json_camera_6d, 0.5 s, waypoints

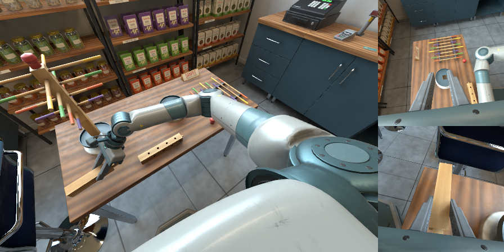R -372 192 585, -55 77 33, -64 -64 43, 36. L -233 -370 392, 53 18 83, 57 64 -51, 30. Base. Camera 1422, 0 -62 -79
{"right": {"position": [-0.372, 0.192, 0.585], "rotation": [-0.545, -0.023, -0.838, -0.635, -0.640, 0.432], "gripper": 0.036}, "left": {"position": [-0.233, -0.370, 0.392], "rotation": [0.627, -0.742, -0.237, 0.573, 0.645, -0.506], "gripper": 0.030}, "base": [0.000, 0.000, 0.000]}

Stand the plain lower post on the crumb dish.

{"right": {"position": [-0.266, 0.038, 0.613], "rotation": [-0.249, 0.509, -0.824, -0.847, -0.527, -0.070], "gripper": 0.026}, "left": {"position": [-0.233, -0.371, 0.393], "rotation": [0.628, -0.742, -0.235, 0.573, 0.645, -0.506], "gripper": 0.030}, "base": [0.000, 0.000, 0.000]}
